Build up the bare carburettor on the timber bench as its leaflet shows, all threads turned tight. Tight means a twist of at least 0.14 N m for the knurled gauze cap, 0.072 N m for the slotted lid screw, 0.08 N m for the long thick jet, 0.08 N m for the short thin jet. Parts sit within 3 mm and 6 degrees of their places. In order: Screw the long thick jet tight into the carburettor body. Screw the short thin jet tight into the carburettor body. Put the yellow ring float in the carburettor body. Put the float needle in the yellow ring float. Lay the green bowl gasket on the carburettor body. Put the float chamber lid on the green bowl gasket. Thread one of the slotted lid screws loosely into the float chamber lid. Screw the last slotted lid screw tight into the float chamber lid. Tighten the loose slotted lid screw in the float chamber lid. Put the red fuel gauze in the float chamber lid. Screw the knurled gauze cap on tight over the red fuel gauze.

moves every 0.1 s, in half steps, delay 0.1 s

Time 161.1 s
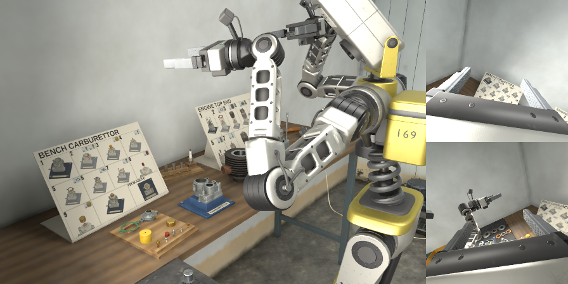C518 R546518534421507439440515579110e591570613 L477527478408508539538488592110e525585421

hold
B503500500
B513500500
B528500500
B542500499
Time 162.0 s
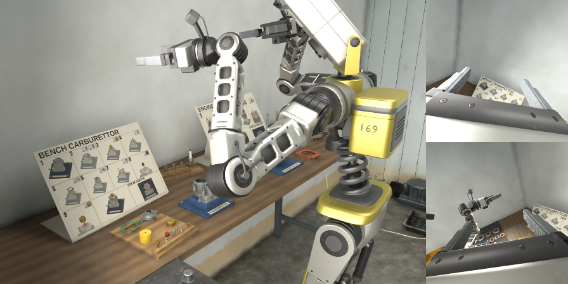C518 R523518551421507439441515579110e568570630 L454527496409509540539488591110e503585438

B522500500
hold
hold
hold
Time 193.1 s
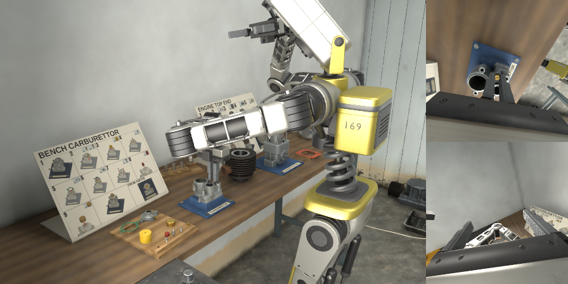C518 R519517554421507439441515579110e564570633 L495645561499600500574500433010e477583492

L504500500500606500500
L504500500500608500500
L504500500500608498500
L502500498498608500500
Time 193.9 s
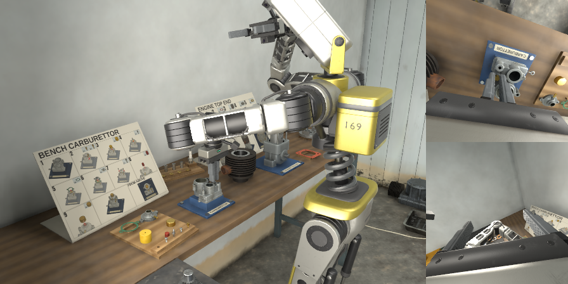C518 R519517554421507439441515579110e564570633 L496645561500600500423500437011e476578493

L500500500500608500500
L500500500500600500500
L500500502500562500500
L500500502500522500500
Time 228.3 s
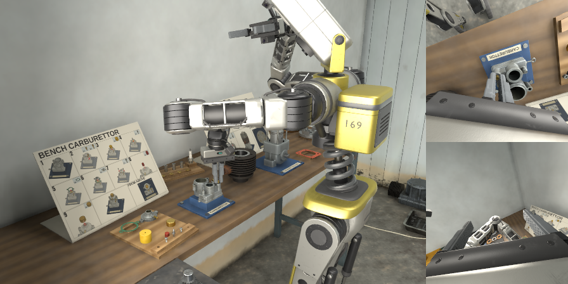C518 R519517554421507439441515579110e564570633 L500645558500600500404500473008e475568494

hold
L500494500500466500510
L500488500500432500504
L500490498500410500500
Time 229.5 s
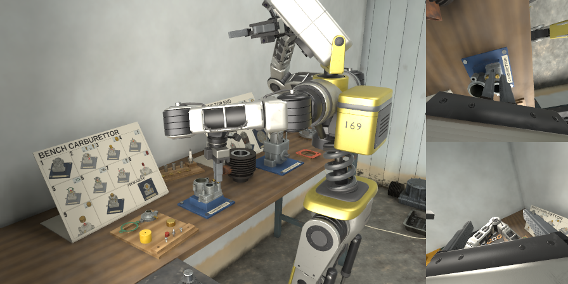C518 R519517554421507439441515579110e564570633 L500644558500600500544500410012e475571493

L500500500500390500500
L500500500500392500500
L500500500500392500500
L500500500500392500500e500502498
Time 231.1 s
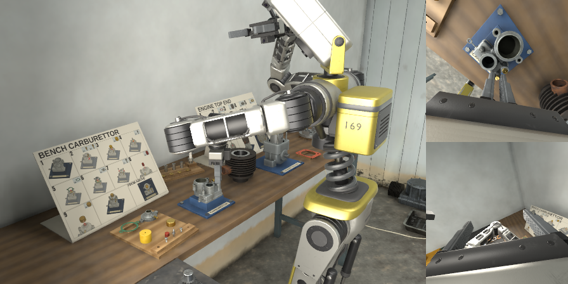C518 R519517554421507439441515579110e564570633 L500645558500600500514500599012e476580490

L500500500500548500500
L500500500500592500500
L500500500500610500500
L500500500500612500500
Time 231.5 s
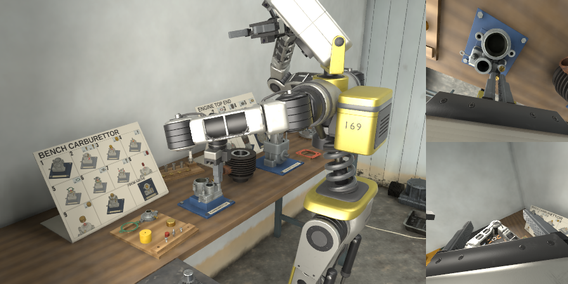C518 R519517554421507439441515579110e564570633 L500645558500600500557500582008e476578491

L500500500500614500500
L500500500500614500500e499486506
L500500500500614500500
L500500500500614500500
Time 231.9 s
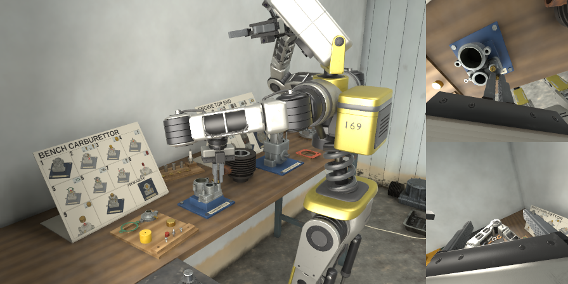C518 R519517554421507439441515579110e564570633 L500645558500600500599500511008e476576492

L500500500500614500500
L500500500500614498500e498486504
L500500500500614498500
L500500500500614500500
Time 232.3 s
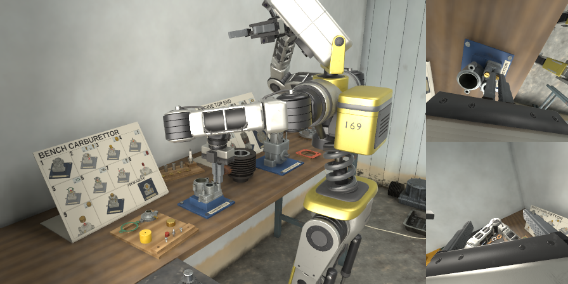C518 R519517554421507439441515579110e564570633 L500645558500600499565499424008e475573493

L500500500500614500500
L500500500500614498500e498482504
L500500500500614498500
L500500500500614500500
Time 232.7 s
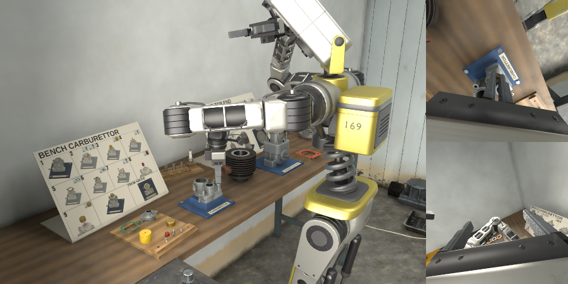C518 R519517554421507439441515579110e564570633 L500645558500600500484500401008e475570493

L500500500500614500500
L500500500500614500500
L500500500500614500500
L500500500500606500500
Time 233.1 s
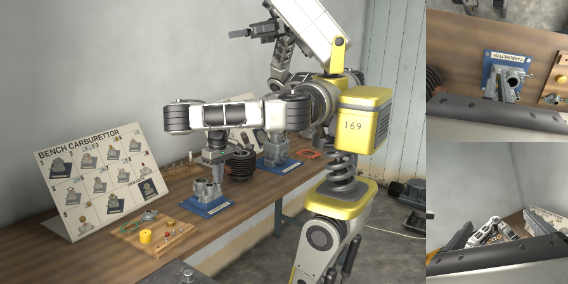C518 R519517554421507439441515579110e564570633 L500645558500600500415500448008e475568494

L500500500500566498500
hold
L500500500500502500500
hold
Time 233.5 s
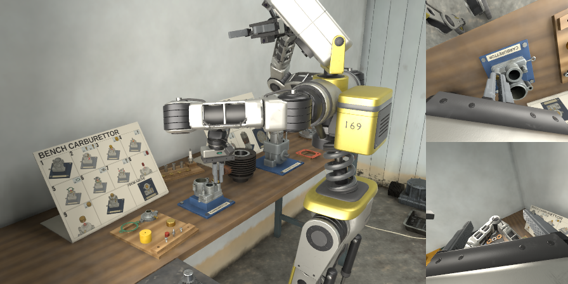C518 R519517554421507439441515579110e564570633 L500645558500600500403500475008e475568494

L500500500500494500510
L500494500500468500504e500494502
L500488500500436500500
L500490500500410500500
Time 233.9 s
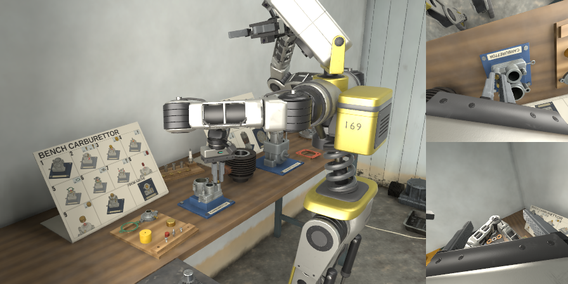C518 R519517554421507439441515579110e564570633 L500644558500600500409500458012e475567494

L500496498500398500500
L500500498500394500500
L500500500500392500500e500502498
L500500500500390500500
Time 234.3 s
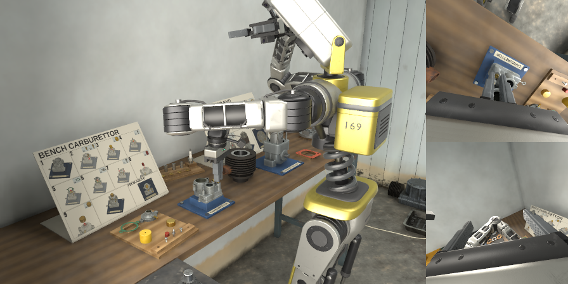C518 R519517554421507439441515579110e564570633 L500643558500600500464500407012e475569493

L500500502500390500500
L500502500500392500500
L500500500500392502500
L500500500500392500500
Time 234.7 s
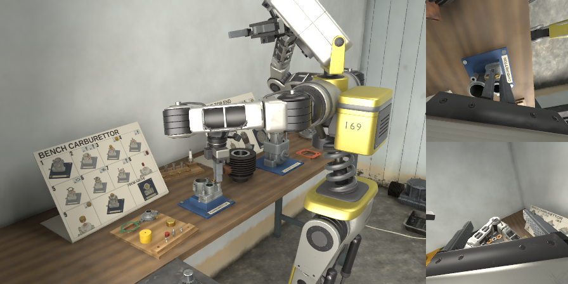C518 R519517554421507439441515579110e564570633 L500644558500600500544500410012e475570493

L502500500500392500500
L500500500498392500500e500504500
L500500500500392500500
L500500500500392500500
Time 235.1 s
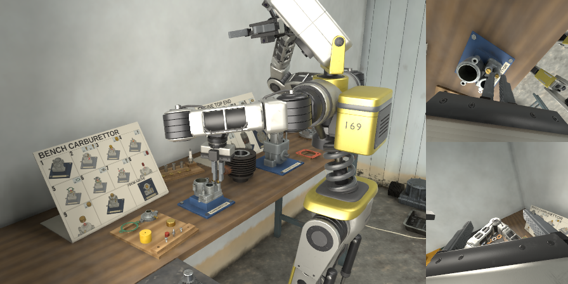C518 R519517554421507439441515579110e564570633 L500643558500600500598500481012e475573492

L500500500500390500500
L498500500500390502500
L500502500500392502500e500504498
L500500500500392500500
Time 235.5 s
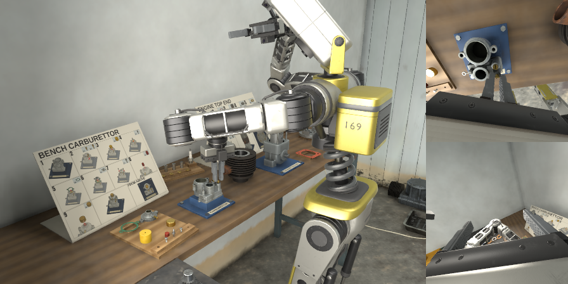C518 R519517554421507439441515579110e564570633 L500644558500600500586500551012e476575491

L500500500500394500500
L500506500500404500500
L500512500500420500500
L500508500500454500500
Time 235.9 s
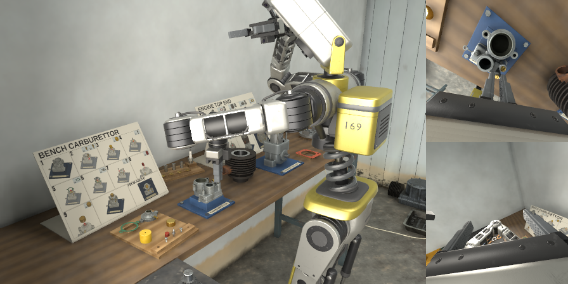C518 R519517554421507439441515579110e564570633 L500645558500600500522500598012e476578491

L502504500500484500500
L500500500
hold
hold
hold
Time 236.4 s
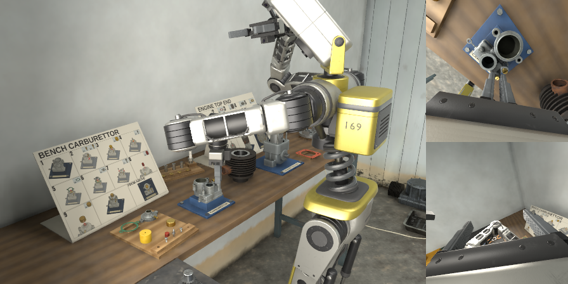C518 R519517554421507439441515579110e564570633 L500645558500600500515500599012e476579491

L500500500500548500488
L500500500500596500500
L500500500500612500500e496480504
L500500500500614500500
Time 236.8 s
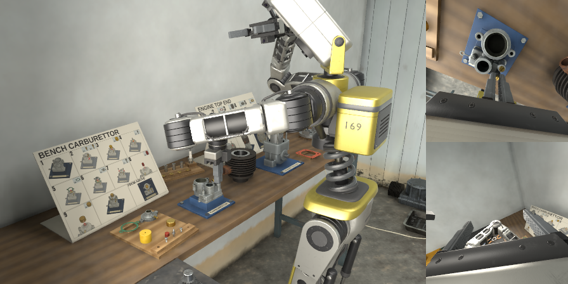C518 R519517554421507439441515579110e564570633 L500645558500600500557500582008e476578491

L500500500500614500500
L500500500500614500500
L500500500500614500500
L500500500500614500500
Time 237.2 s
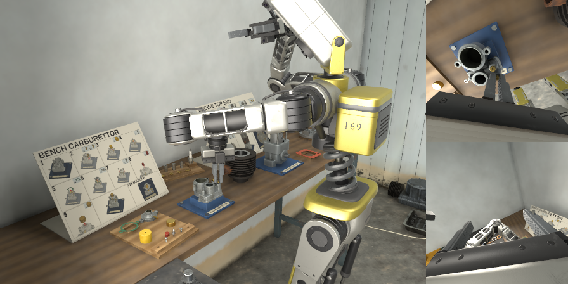C518 R519517554421507439441515579110e564570633 L500645558500600500600500510008e476575492

L500500500500614500500e498484504
L500500500500614500500
L500500500500614500500
L500500500500614500500
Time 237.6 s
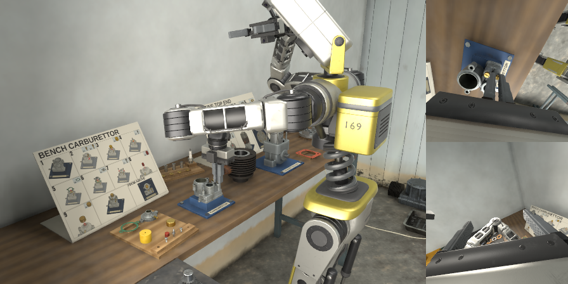C518 R520517554421507439441515579110e564570633 L500645558500600500564500423008e475572493

L500500500500614500500
L500500500500614500500e498484504
L500500500500614500500
L500500500498614500500
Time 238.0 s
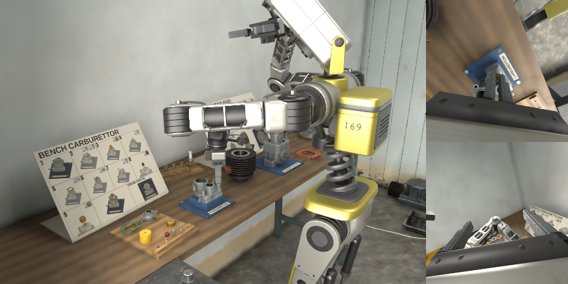C518 R519517554421507439441515579110e564570633 L500645558500600500494500400008e475570493

L500500500500614500500
L500500500500614498500
L500500500500614500500e500488506
L500500500500606500500
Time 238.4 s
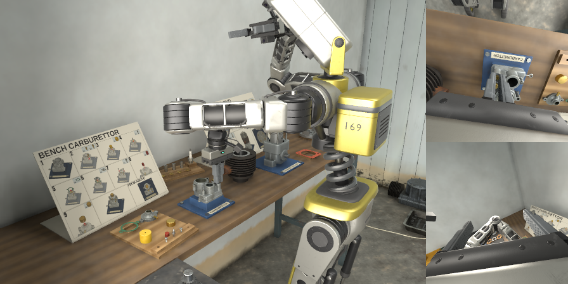C518 R519517554421507439441515579110e564570633 L500645558500600500414500448008e475567494

L500500500500566500500
hold
L500500500500504500500
hold
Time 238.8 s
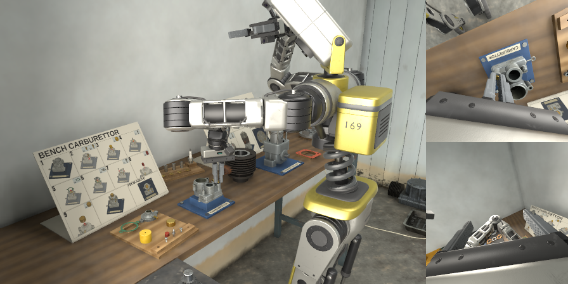C518 R519517554421507439441515579110e564570633 L500645558500600500403500475008e475567495

hold
L500494500500466500510
L500488500500430500504
L500486500500410500500
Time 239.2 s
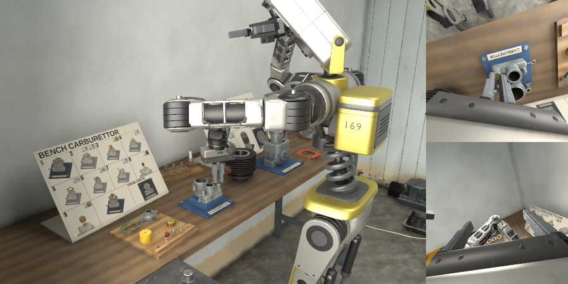C518 R519517554421507439441515579110e564570633 L500645558500600500409500459017e475567494

L500496498500398500500e500502496
L500500498500392500500
L500500500500392500500
L500500500500392500500
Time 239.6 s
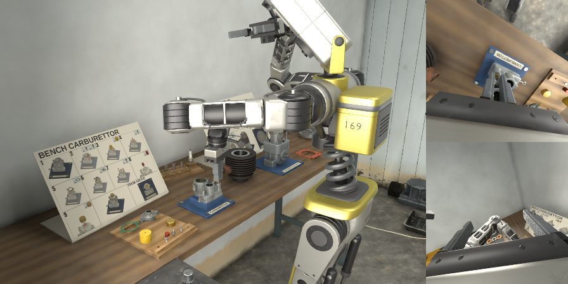C518 R519517554421507439441515579110e564570633 L500643558500600500463500407012e475567493

L500500500500392500500e500504498
L500502500500392500500
L500500502500392500500
L500500500500390500500
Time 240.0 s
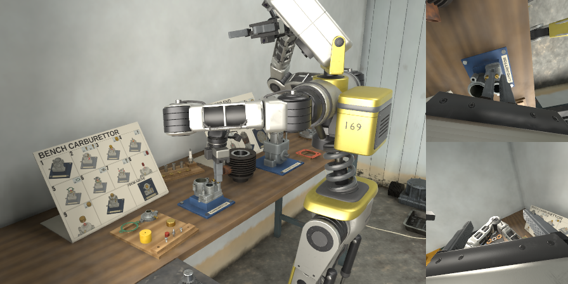C518 R519517554421507439441515579110e564570633 L500643558500600500552500414012e475570493

L500500500500390500500
L500500500500392500500
L500500500500392500500e500502498
L500500500500392500500
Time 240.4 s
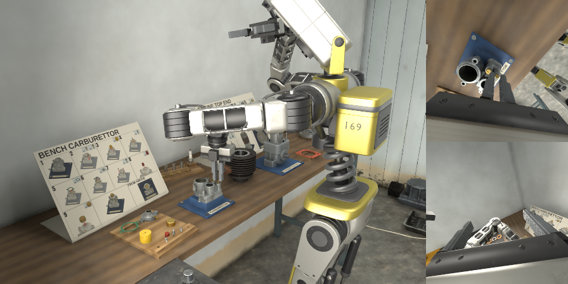C518 R519517554421507439441515579110e564570633 L500644558500600500598500480012e475572492

L500500500500392500500
L502500500498392500500
L500500500500392500500
L500500500500392502500
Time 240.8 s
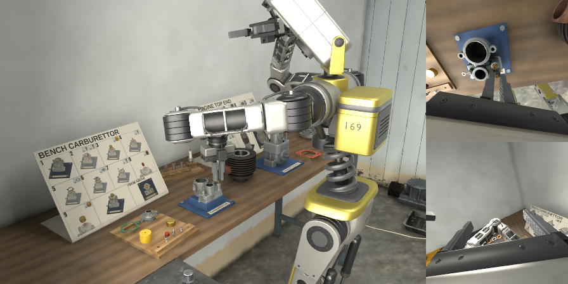C518 R519517554421507439441515579110e564570633 L500643558500600500581500558012e475574491

L500502500500392500500e502506500
L500508500500404500500
L500510500500420500500
L500508500500454500500
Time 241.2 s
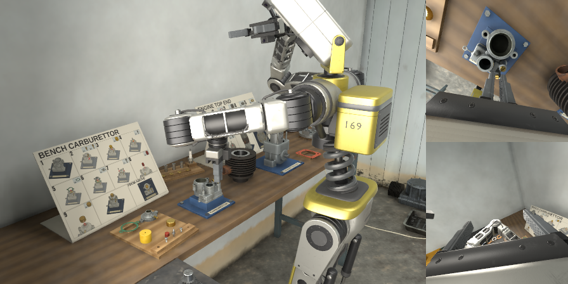C518 R520517554421507439441515579110e564569633 L500644558500600500529500596012e476576491

L500504500500484500500
L500500500
hold
hold
hold
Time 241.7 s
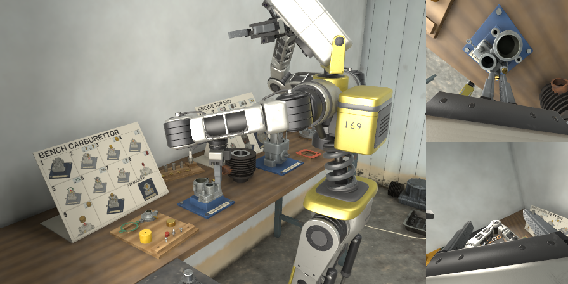C518 R519517554421507439441515579110e564570633 L500645558500600500516500599012e476577491

L500500500500548500488
L500500500500596500500
L500500500500612500500
L500500500500614500500e499486506
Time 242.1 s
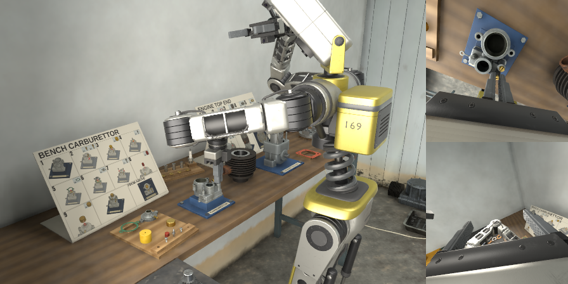C518 R519517554421507439441515579110e564570633 L500645558500600500558500581008e476576491

L500500500500614500500
L500500500500614500500
L500500500500614500500
L500500500500614500500e499486506
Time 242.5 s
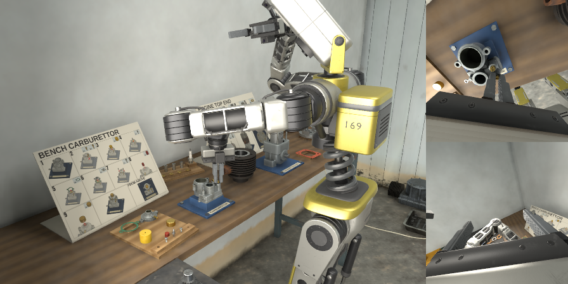C518 R519517554421507439441515579110e564570633 L500645558500600500600500509008e475574492

L500500500500614500500
L500500500500614500500
L500500500500614498500
L500500500500614498500e498484502
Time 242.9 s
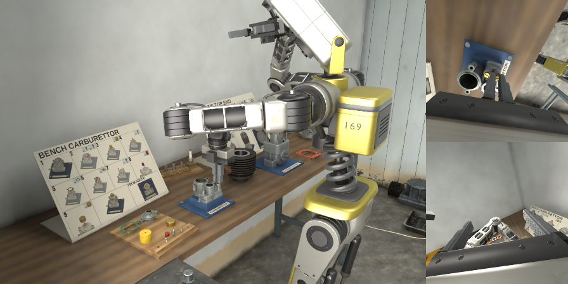C518 R519517554421507439441515579110e564570633 L500645558500600500572500430008e475571493

L500500500500614500500
L500500500500614500500
L500500500500614500500
L500500500500614500500
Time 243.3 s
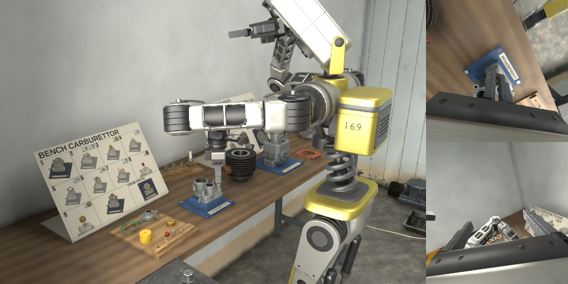C518 R519517554421507439441515579110e564570633 L500645558500600500483500401008e475569494

L500500500500614500500e500490506
L500500500500614500500
L500500500500612500500
L500500498500606500500
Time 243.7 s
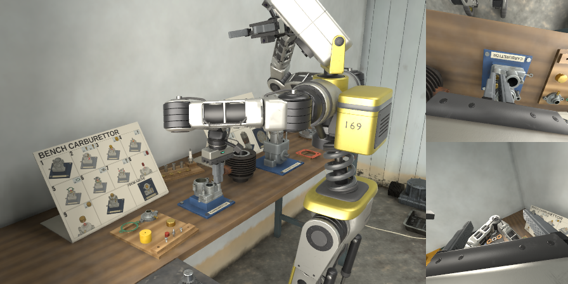C518 R520517554421507439441515579110e564570633 L500645558500600500420500440008e475567494

L500500498500566500500
L500500498498522500500
hold
hold
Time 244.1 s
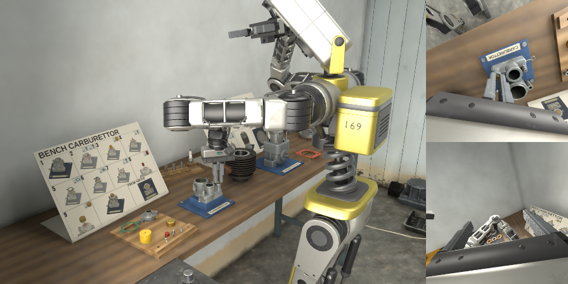C518 R519517554421507439441515579110e564570633 L500645558500600500403500476008e475566495

L500494498500466500510e500492502
L500488498500430500504
L500486500500408500500
L502494500500394500500
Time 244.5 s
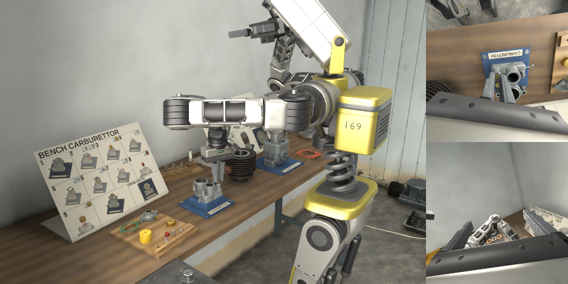C518 R519517554421507439441515579110e564570633 L500644558500600500417500445012e475565495

L500500500500388500500
L500502500500388500500e500506498
L500500500500388500500
L500500500500388500500
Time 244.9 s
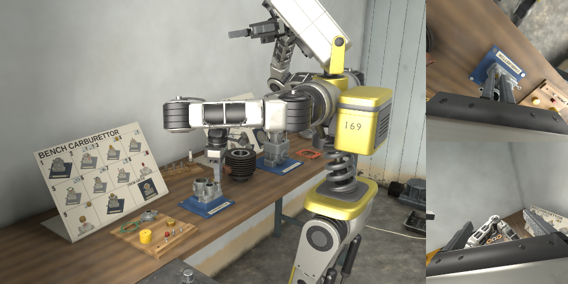C518 R519517554421507439441515579110e564570633 L500643558500600500485500401012e475567494

L500500500500388500500
L500500500500388500500
L500500500500386502500e500504498
L500500500500386502500
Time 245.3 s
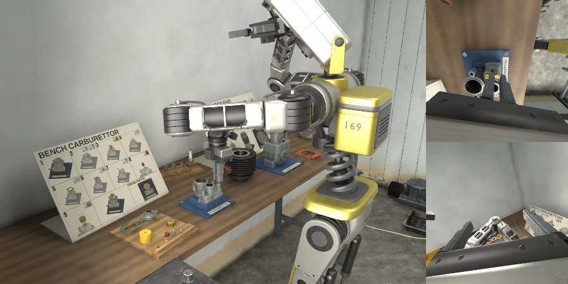C518 R519517554421507439441515579110e564570633 L500643558500600499565499424012e475570493

L500500500500388500500
L500502500500388500500
L500500500500388500500
L500500500500396500500e500502496
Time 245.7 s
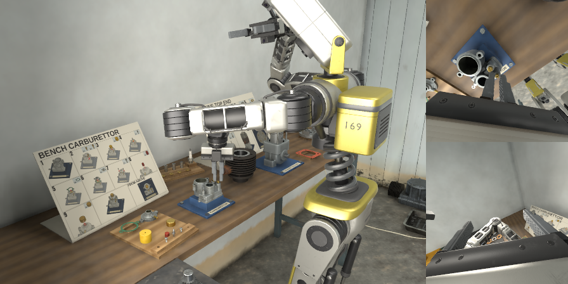C518 R519517554421507439441515579110e564570633 L500644558500600499600500499012e475572492

L500506500500432502500
L500512502500474502500
L500510500500494500500
hold
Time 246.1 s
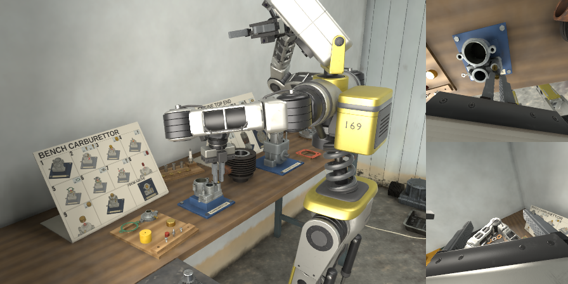C518 R519517554421507439441515579110e564570633 L500645558500600500592500539012e475573493

hold
hold
L500500500500546500488
L500500500500592500500
L500500500500608500500
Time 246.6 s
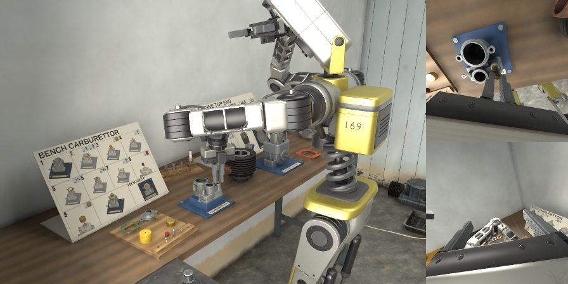C518 R519517554421507439441515579110e564570633 L500645558500600500596500527008e475573492

L500500500500608500500
L500500500500608500500
L500500500500608498500e498482504
L500500500500608498500
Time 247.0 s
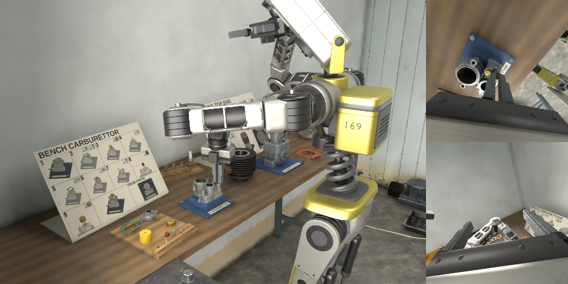C518 R519517554421507439441515579110e564570633 L500645558500600500580500440008e475570493

L502500500500608500500
L502500500500608500500
L500500500500608500500
L500500500500610500500
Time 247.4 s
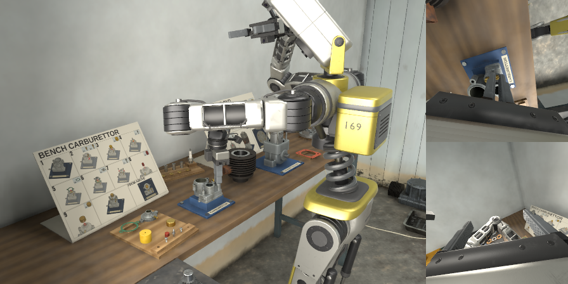C518 R519517554421507439441515579110e564570633 L500645558500600500521500402008e475569494

L500500500500608500500
L500500500500608500500e501488508
L500500500500608500500
L500500500500608500500
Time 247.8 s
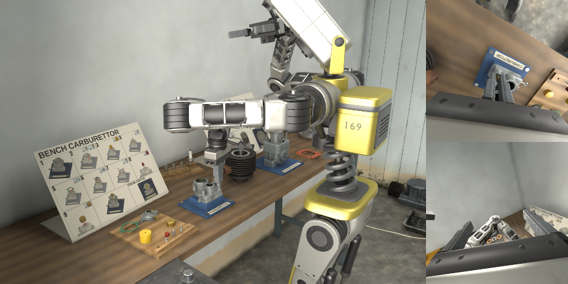C518 R519517554421507439441515579110e564570633 L500645558500600500435500424008e475566494

L500500500498602500500
L500500500498564500500
L500500500500522500500
hold
